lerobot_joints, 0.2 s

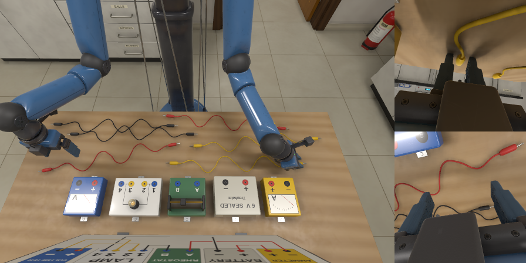R joints 20 13 100 0 -113 -20, 480 -361 919, 0 0 -100, 0 -100 0, 94. L joints 19 10 75 -42 -74 -100, 468 505 818, -1 68 -73, -100 -1 0, 23. Torso joints 731. Base. Camera 754 112 1577, -48 0 -88, -1 100 0
{"right_j1.pos": 19.9, "right_j2.pos": 13.3, "right_j3.pos": 100.0, "right_j4.pos": 0.0, "right_j5.pos": -113.3, "right_j6.pos": -19.9, "right_grip.pos": 100, "left_j1.pos": 19.4, "left_j2.pos": 10.2, "left_j3.pos": 74.9, "left_j4.pos": -42.4, "left_j5.pos": -73.7, "left_j6.pos": -100.4, "left_grip.pos": 25, "t1.pos": 731.3, "forward.pos": 0.0, "left.pos": 0.0, "turn_left.pos": 0.0}

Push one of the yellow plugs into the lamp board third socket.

{"right_j1.pos": 19.7, "right_j2.pos": 13.4, "right_j3.pos": 99.9, "right_j4.pos": -0.1, "right_j5.pos": -113.3, "right_j6.pos": -19.7, "right_grip.pos": 100, "left_j1.pos": 19.6, "left_j2.pos": 10.3, "left_j3.pos": 74.3, "left_j4.pos": -42.3, "left_j5.pos": -73.3, "left_j6.pos": -100.3, "left_grip.pos": 25, "t1.pos": 731.0, "forward.pos": -0.2, "left.pos": -0.1, "turn_left.pos": 0.0}
